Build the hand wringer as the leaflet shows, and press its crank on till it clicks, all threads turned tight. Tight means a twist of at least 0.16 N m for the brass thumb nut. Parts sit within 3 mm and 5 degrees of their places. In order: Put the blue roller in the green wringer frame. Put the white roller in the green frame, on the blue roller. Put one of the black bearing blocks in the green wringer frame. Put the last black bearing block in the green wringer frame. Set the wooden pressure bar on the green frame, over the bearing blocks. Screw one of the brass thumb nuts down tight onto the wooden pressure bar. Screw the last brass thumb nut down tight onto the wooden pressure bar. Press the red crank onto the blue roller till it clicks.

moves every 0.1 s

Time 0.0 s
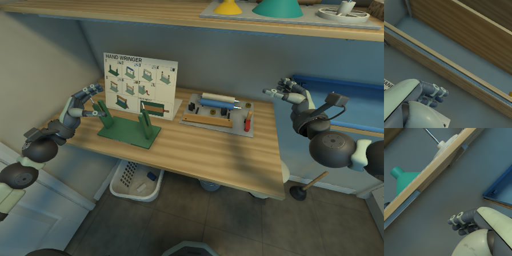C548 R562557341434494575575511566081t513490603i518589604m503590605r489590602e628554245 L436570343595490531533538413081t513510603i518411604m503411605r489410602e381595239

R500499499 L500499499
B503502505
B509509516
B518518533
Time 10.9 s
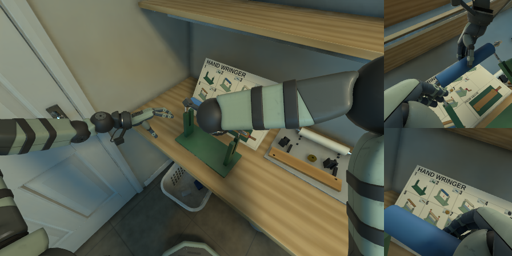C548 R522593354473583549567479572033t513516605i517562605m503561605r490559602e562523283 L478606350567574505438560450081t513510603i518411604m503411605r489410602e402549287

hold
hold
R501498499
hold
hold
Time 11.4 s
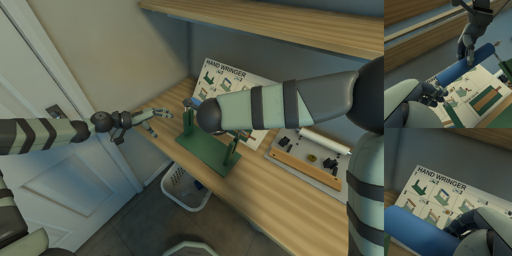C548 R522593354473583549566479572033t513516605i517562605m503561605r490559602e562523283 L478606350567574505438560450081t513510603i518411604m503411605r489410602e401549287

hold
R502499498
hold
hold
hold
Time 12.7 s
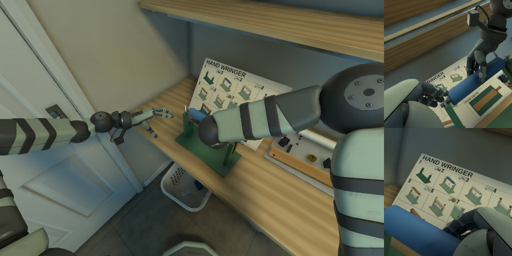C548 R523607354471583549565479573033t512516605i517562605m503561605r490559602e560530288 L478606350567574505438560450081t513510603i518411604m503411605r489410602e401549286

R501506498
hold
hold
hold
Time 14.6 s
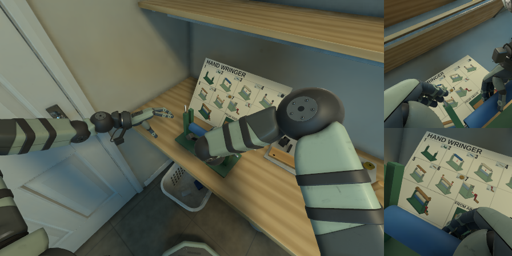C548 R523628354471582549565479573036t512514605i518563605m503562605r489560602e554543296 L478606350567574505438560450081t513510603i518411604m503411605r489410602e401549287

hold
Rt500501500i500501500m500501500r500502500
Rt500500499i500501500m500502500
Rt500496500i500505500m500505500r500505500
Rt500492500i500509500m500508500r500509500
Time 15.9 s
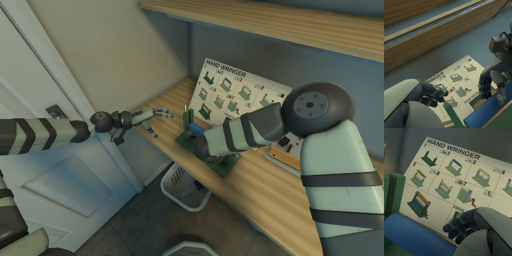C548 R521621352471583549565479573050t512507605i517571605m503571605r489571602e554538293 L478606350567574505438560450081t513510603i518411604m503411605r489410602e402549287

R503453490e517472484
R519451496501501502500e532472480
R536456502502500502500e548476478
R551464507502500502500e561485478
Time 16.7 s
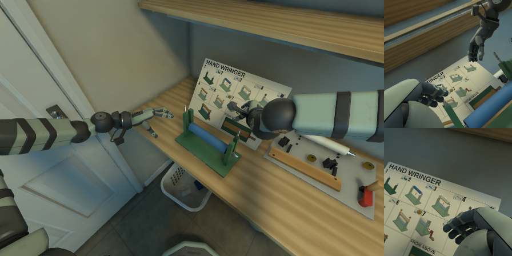C548 R553594355468579552566480572050t512508605i517571605m503571605r489571602e594527274 L477607350567574505438560450081t513510603i518411604m503411605r489410602e401549287

R568501506502500502500
R569505505e556535465
R568509503501499501500
R568512502501499501500
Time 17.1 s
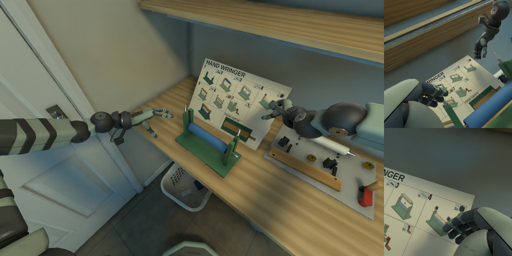C548 R581596357465578553566480572050t512508605i517571605m503571605r489571602e617540260 L477606350567574505438560450081t513510603i518411604m503411605r489410602e401549287

R566514501501499501500
R565516500501499501500
R564518499
R564521498501499501500
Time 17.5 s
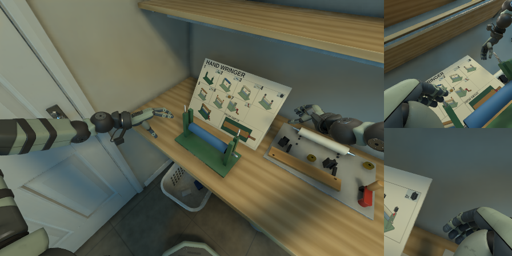C548 R608603358463576553566481573050t512508605i517571605m503571605r489571602e627554247 L477606350567574505438560450081t513510603i518411604m503411605r489410602e401549287

R563523497
R562526496500500501500
R560527496501500502500
R559529495501499502500
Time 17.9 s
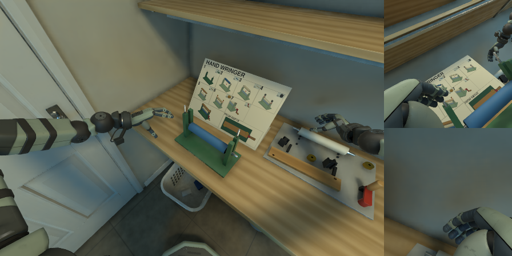C548 R634614357461575553565482573050t512508605i517571605m503571605r489571602e629561245 L477607350567574505438560450081t513510603i518411604m503411605r489410602e401549287

R555530495
R550529496501499501500
R540526498501499501500
R530522500500499501500
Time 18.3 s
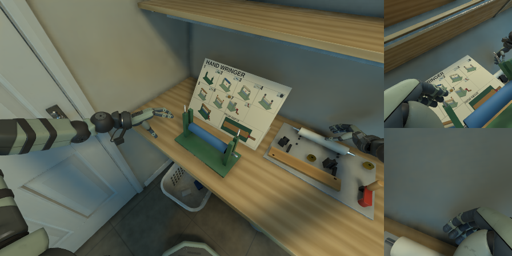C548 R655627355458574553564483575050t512508605i517571605m503571605r489571602e628568253 L477607350567574505438560450081t513510603i518411604m503411605r489410602e401549287

R518515501
R507507499
hold
hold
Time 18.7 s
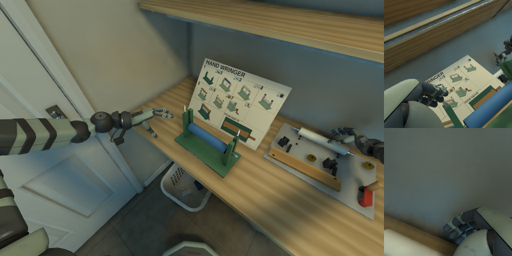C548 R660631355457574553564483575050t512508605i517571605m503571605r489571602e626574258 L477607350567574505438560450081t513510603i518411604m503411605r489410602e401549287

hold
hold
hold
R498499500
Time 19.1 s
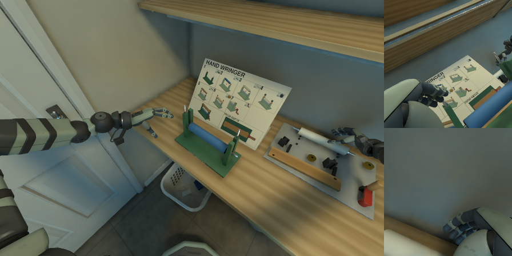C548 R660631355458574553564483575050t512508605i517571605m503571605r489571602e626574258 L477607350567574505438560450081t513510603i518411604m503411605r489410602e401549287

hold
hold
hold
R496507502t500502500i500499500m500499500r500499500
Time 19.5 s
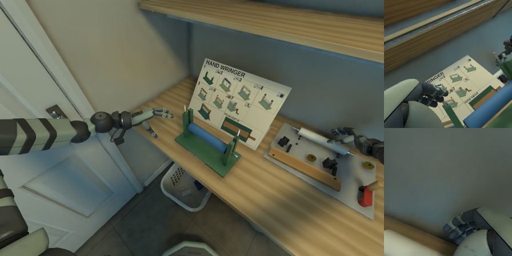C548 R660631356458574553564483575050t512508605i517571605m503571605r489571602e626574258 L477607350567574505438560450081t513510603i518411604m503411605r489410602e401549287

R494516506t501508500i500496500m500497500
R493521508t500502500i500499500m500499500
R494521507t500499500
R494517504
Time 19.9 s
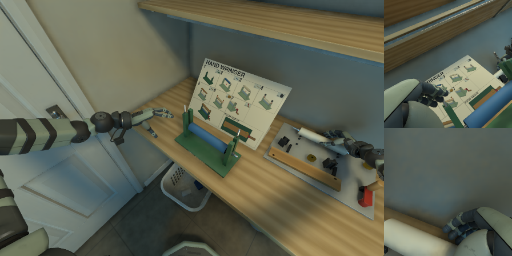C548 R658639359458574553564483575045t513511605i517569605m503569606r489570602e623580263 L477607350567574505438560450081t513510603i518411604m503411605r489410602e401549287

R495511502501500500500t500498500
R497504500
hold
R499498499500500500500
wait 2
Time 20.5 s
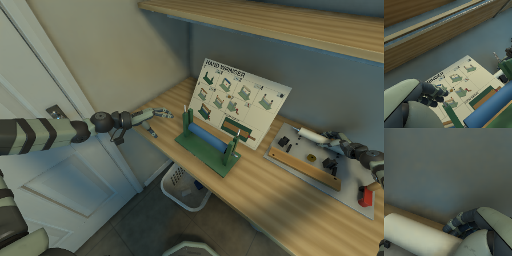C548 R657642360457573553564483575048t513509605i517569605m503569605r489570602e622584265 L477606350567574505438560450081t513510603i518411604m503411605r489410602e401549287

R499500499t500501500i500498500m500498500r500498500
Rt500505500i500495500m500495500r500495500
R498500499m500495500
Rt500505500i500495500m500494500r500495500
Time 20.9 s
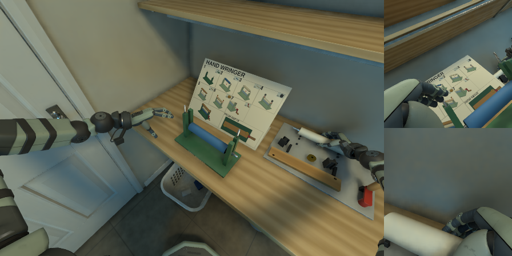C548 R657643360457573553564483575041t513512605i517565605m503566606r489567602e622584265 L477607350567574505438560450081t513510603i518411604m503411605r489410602e401549287

Rt500504500i500495500m500494500r500495500
Rt500504500i500499500m500494500r500495500
Rt500504499i500497499m500498499r500494500
Rt501516496i500491498m501496498
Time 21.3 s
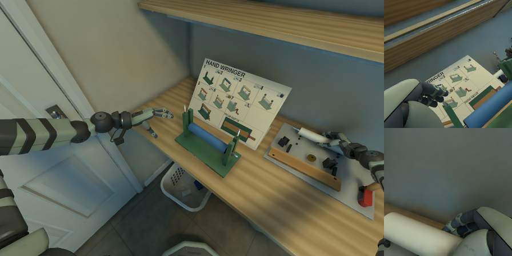C548 R657643360457573553564483575036t513514605i517564605m503562606r489561602e622584265 L477607350567574505438560450081t513510603i518411604m503411605r489410602e401549287

Rt502527492i500484496m501492497
R499497498t502530491i500482496m501490497
R499490499t502530490i499481495m500489497r500498500
R499483499r501494498
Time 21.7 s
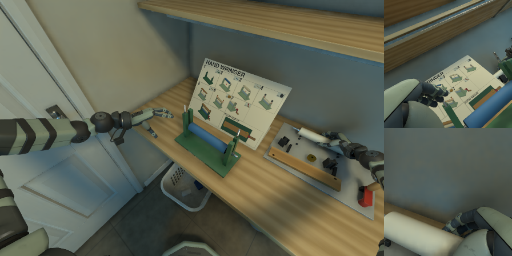C548 R657642360457574553564483575033t512517604i518563605m503562605r489559603e622583264 L477607350567574505438560450081t513510603i518411604m503411605r489410602e401549287

R499476499
R499474497t504530490
R499480498
hold
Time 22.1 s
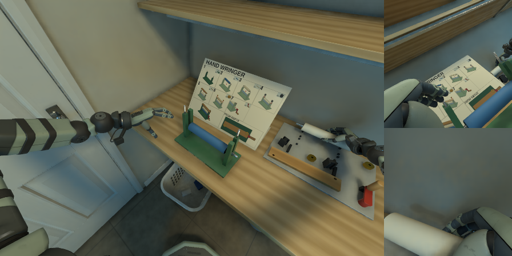C548 R657634360458573553564483575033t513516605i517563605m503561605r489557602e624576262 L477606350567574505438560450081t513510603i518411604m503411605r489410602e401549287

Rr500497499
hold
hold
hold
R498496498
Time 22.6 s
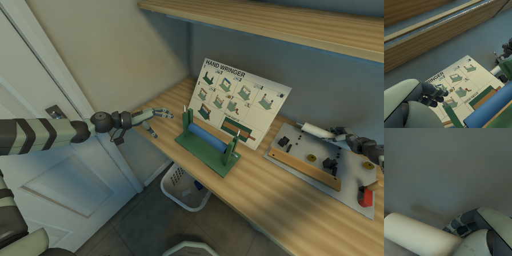C548 R657634360457573553564483575033t513516605i517563605m503561605r489557602e624576262 L477606350567574505438560450081t513510603i518411604m503411605r489410602e401549287

R498495498
R498496498
hold
hold
hold
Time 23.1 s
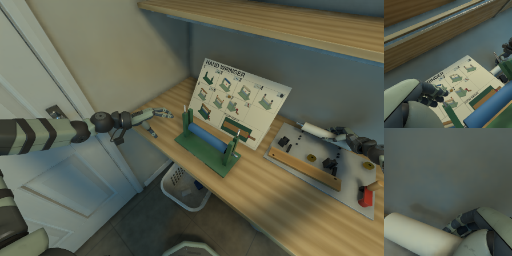C548 R657634360457573553564483575033t513516605i517563605m503561605r489557602e624576262 L477606350567574505438560450081t513510603i518411604m503411605r489410602e401549287

B499504500
B495516500
B489530500
B486539500
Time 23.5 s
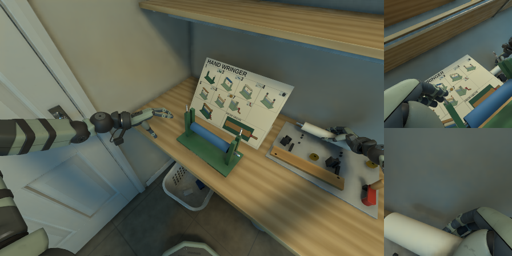C548 R656635359457573553564484575033t513516605i517563605m503561605r489557602e619575260 L476607349567574505437559450081t513510603i518411604m503411605r489410602e395549285

B487539500
R496495497500500499500 B490529500
hold
hold
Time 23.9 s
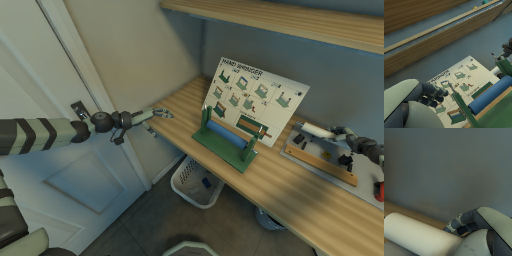C548 R658632360458574553564482575033t513516605i517563605m503561605r489557602e628576263 L479607350568573505438561450081t513510603i518411604m503411605r489410602e405549288

hold
hold
hold
R493491497
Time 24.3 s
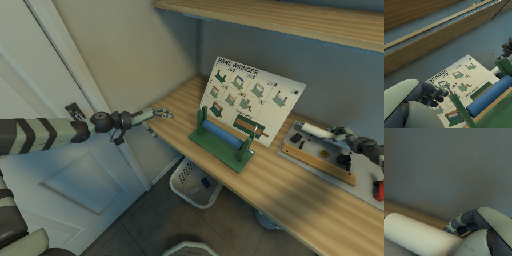C548 R656635360457573553564483575033t513516605i517563605m503561605r489557602e623575261 L477606350567574505437560450081t513510603i518411604m503411605r489410602e399549286

hold
hold
Rt502531489
hold
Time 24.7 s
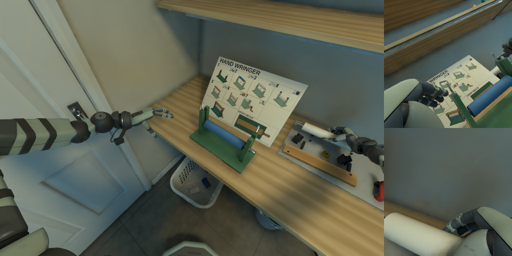C548 R657634360458574553564483575033t513516605i517563605m503561605r489557602e624576262 L477607350567574505438560450081t513510603i518411604m503411605r489410602e401549287

hold
R490491495501497502500
R479484492501494504500
R473473486502491506500
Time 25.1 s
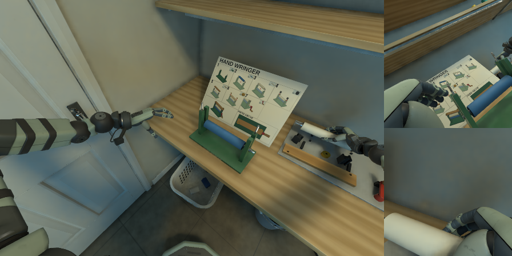C548 R653632358453572552561484577033t513516604i517563605m503561605r489557602e625573259 L477607350567574505438560450081t513510603i518411604m503411605r489410602e401549287

R470461478502489508500
R469454472502490508500e513482455
R466449469502491507500e513496448
R463447470502493505500
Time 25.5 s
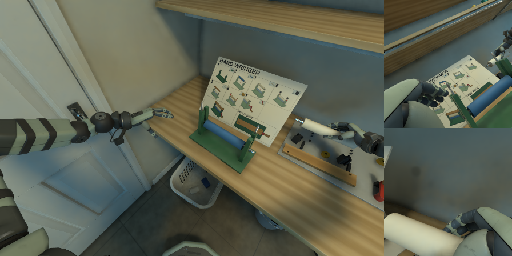C548 R642618350441565547553488584033t512516604i517563605m503561605r489557602e631567241 L477607350567574505438560450081t513510603i518411604m503411605r489410602e401549287

R460446473501494504500
R455449478
R452452482500498501500
R447456488500500500500
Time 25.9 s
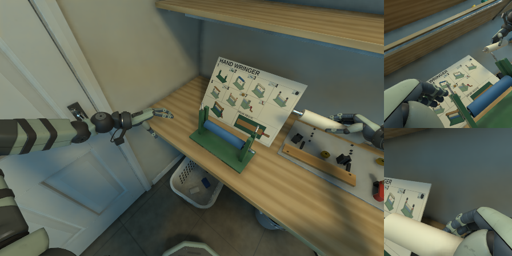C548 R625597341435562544548489587033t512516604i517563605m503561605r489557602e632575228 L477607350567574505438560450081t513510603i518411604m503411605r489410602e401550287

R443461495500501499500
R438467501500502498500
R436474507500503497500
R434481512500504497500e494457528
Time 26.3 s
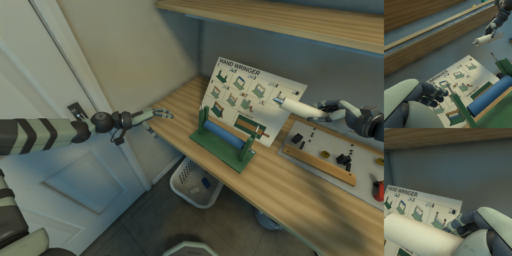C548 R598581341438563546550487586033t512516604i517563605m503561605r489557602e632567231 L477607350567574505438560450081t513510603i518411604m503411605r489410602e401549287

R434488516500505497500
R434495519500506496500
R435499521500506496500
R435506522499506496500
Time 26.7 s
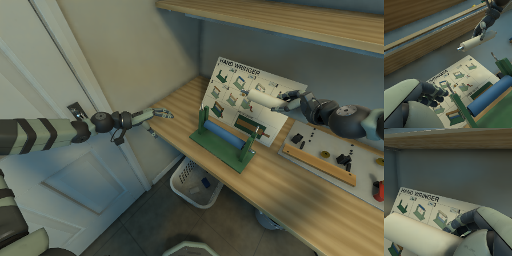C548 R571579349445567550556485581033t512516604i517563605m503561605r489557602e624545249 L477607350567574505438560450081t513510603i518411604m503411605r489410602e401549287

R436512521499507496500
R442517518500507495500
R449521514500507495500
R461522507499506496500
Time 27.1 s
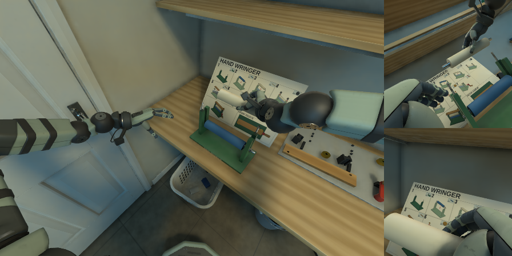C548 R548587357456571554563481576033t512516604i517563605m503561605r489557602e600530272 L477607350567574505438560450081t513510603i518411604m503411605r489410602e401549287

R472521501500505496500
R485514497500504497500
R495506496500502499500
hold
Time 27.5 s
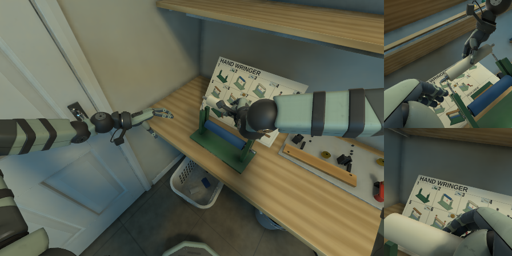C548 R540594358462573556566479572033t512516604i517563605m503561605r489557602e586528280 L478607350567574505438560450081t513510603i518411604m503411605r489410602e402549287

R503498498
hold
R501503499
R501512499501500501500
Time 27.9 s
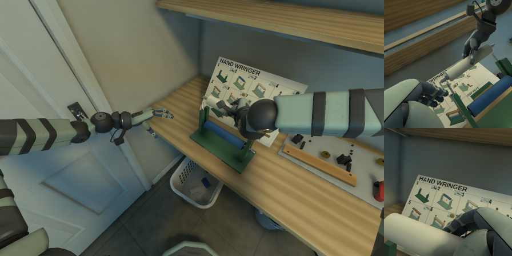C548 R540594358461573556566479572033t512516604i517563605m503561605r489557602e586529281 L477607350567574505438560450081t513510603i518411604m503411605r489410602e401549287

R502520499501499502500
R502524499501499502500
R503523499501499501500
R501518498
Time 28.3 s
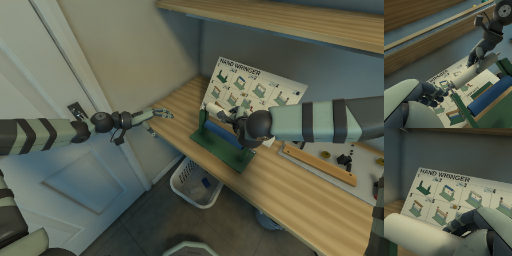C548 R540603359459571557566480573033t512516604i517563605m503561605r489557602e587534285 L477607350567574505438560450081t513510603i518411604m503411605r489410602e401549287

R501514498
R500511498
R500508498i501482496r500498500
hold
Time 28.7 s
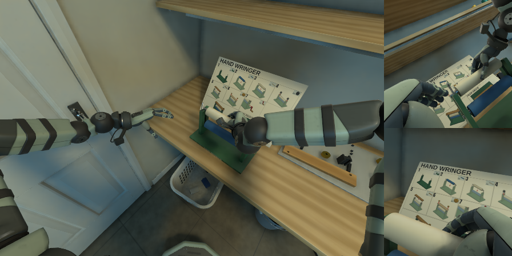C548 R540610359459571557565479573033t512516604i517563605m503561605r489558602e587537287 L477607350567574505438560450081t513510603i518411604m503411605r489410602e401549287

R501499498
hold
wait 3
R502500498t503531489r501497499
R503500498
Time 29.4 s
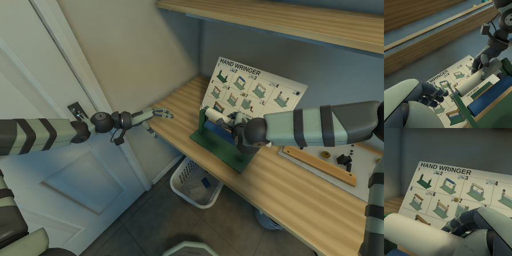C548 R541610358459571557565479573033t513516604i519562605m503561605r489557602e587537287 L477607350567574505438560450081t513510603i518411604m503411605r489410602e401549287

hold
hold
hold
R500505499
R500512499501500501500
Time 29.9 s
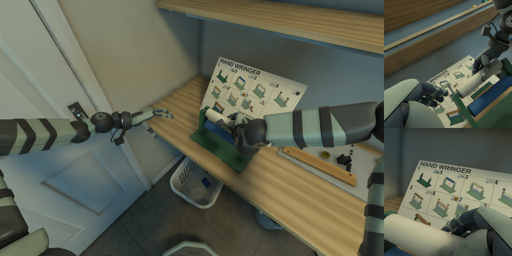C548 R541611359459571557565479573033t513516605i519562605m503561605r489557602e587538288 L477607350567574505438560450081t513510603i518411604m503411605r489410602e401549287

R500515499
R500513499
R500510498
R501507498
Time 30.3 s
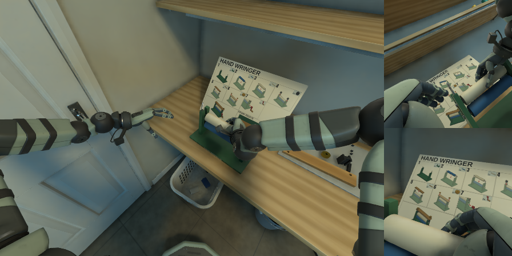C548 R540618358459571557566479573033t513516605i519562605m503561605r489557602e586542290 L478607350567574505438560450081t513510603i518411604m503411605r489410602e401549287

R501503498
hold
hold
R500499498t503524493i499486497m501492498r500498500
Rt501509498i499495499m500497499r500499500
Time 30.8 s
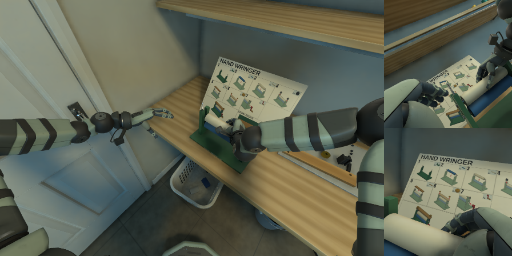C548 R541619359459570558566479572033t513516605i519562605m503561605r489557602e586543290 L477607350567574505438560450081t513510603i518411604m503411605r489410602e401549287

Rt500499500i500501500m500501500r500501500
hold
Ri501501500m500501500r500501500
Rt500501500i500501500m500501500r500502500
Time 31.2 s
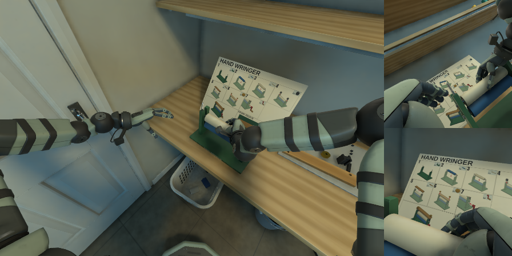C548 R540618359458570558566479573037t513513605i519564605m503562605r489558602e586543290 L477607350567574505438560450081t513510603i518411604m503411605r489410602e401549287

Rt500498500i500503500m500503500r500503500
Rt500494500i500507500m500506500r500509500
Rt500492500i500508500m500508500r500511500
Rt500495500i499505500m500505500
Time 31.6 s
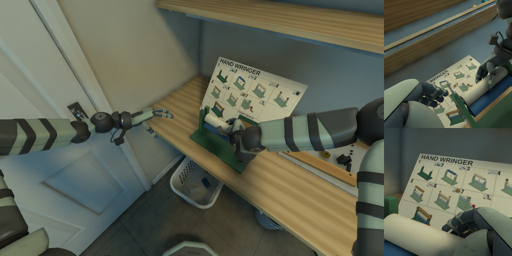C548 R540618359458570558566479573047t513509605i519570606m503568606r489566602e586543291 L477607350567574505438560450081t513510603i518411604m503411605r489410602e401549287

Rt500499500i499501500
Ri499499500
R500498499
R498491496
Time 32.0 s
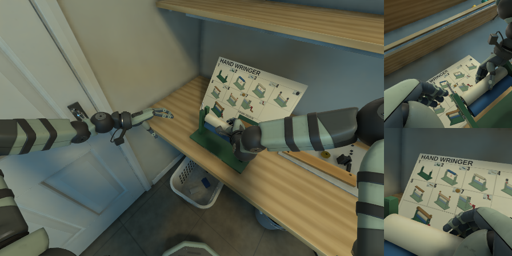C548 R540618359459571558566479573050t513508605i518571605m503570606r489571602e586543290 L477607350567574505438560450081t513510603i518411604m503411605r489410602e401549287

R495482493
R493476491
R493476490
R496484493e498494497
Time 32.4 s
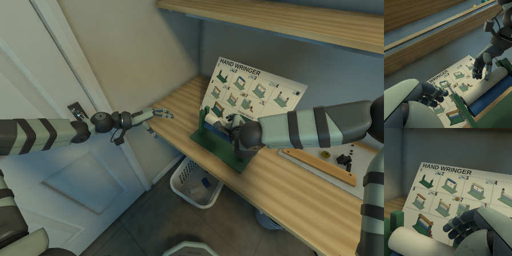C548 R538609356458570558566479573050t513508605i518571605m503570606r489571602e584537288 L478607350567574505438560450081t513510603i518411604m503411605r489410602e401549287

hold
hold
hold
hold
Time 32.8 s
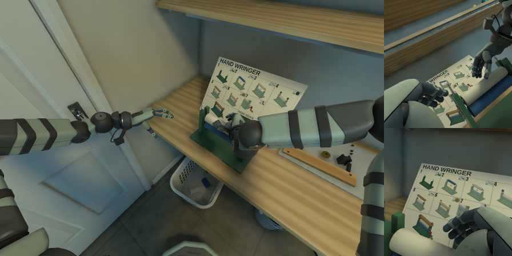C548 R537609355459570558566479573050t513508605i518571605m503570606r489571602e584537288 L477607350567574505438560450081t513510603i518411604m503411605r489410602e401549287

hold
Ri500501500
Rt500496500i501505500m501503500r500495499
Rt500489500i501512500m501510500r501478490
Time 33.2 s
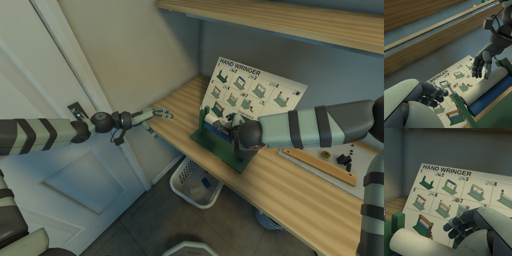C548 R537609355459570558566479573054t513506605i518574606m503572606r489568602e584537288 L477607350567574505438560450081t513510603i518411604m503411605r489410602e401549287

Rt500484499i502515499m502516500r501467474
Rt500485499i502513499m502516500r502469462
Rr501484464
hold
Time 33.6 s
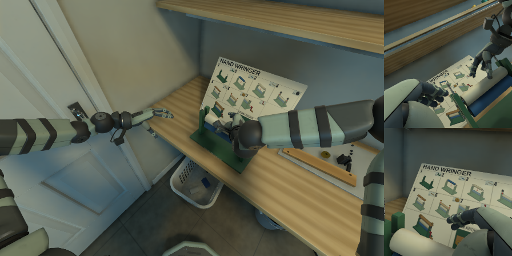C548 R537609355459570558566479573081t513490603i520589604m505589606r491533561e584537288 L477607350567574505438560450081t513510603i518411604m503411605r489410602e401549287

Rr501500492
Rr500500497
hold
hold
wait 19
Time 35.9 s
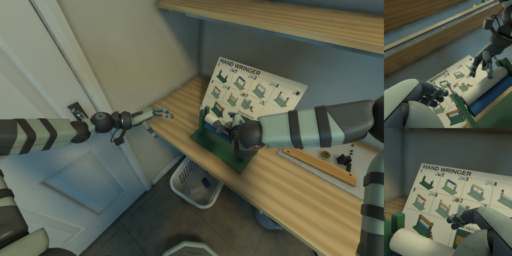C548 R537609355459570558566479573081t513490603i520589604m506589606r491534556e584537288 L477607350567574505438560450081t513510603i518411604m503411605r489410602e401549287

R509498500494501497500t500508501i500494501m500497499
R519495502488503493500t500512501i500491501m500494499
R529488503484504490500t500514501i500489501m500491500
R534481503481505489500t500512500i500489500m500490500
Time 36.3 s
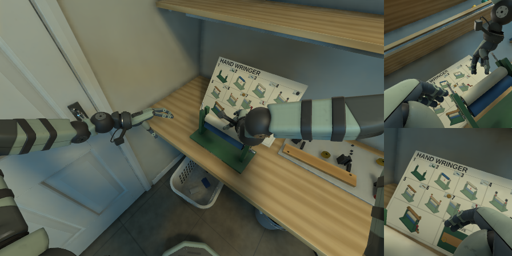C548 R546606356469584545567485573066t513502604i520579606m506582605r491534556e586533284 L477607350567574505438560450081t513510603i518411604m503411605r489410602e401549287

R540474503479506488500t500511500i500489500m500489500
R545470503478507487500t500507500i500490500m500489500
R552473503478508488500t500505500i500496500m500490500
R556479503479508489500t500503500i500496500m500495500
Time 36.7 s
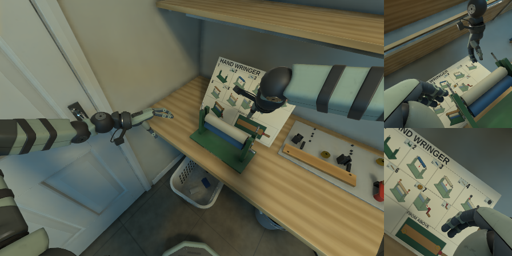C548 R567596357488597519573496568046t513511604i520569606m505569605r491534556e586526279 L478607350567574505438560450081t513510603i518411604m503411605r489410602e401549287

R560491503482507490500t500501500i500499500m499500500
R561500503485506491500t500509499i499495499m500498499r500500499e490504508
R561510502487506492500t500501500i500499500m500499500e494510511
R559517502490506493500t500505500i500497500m500496500
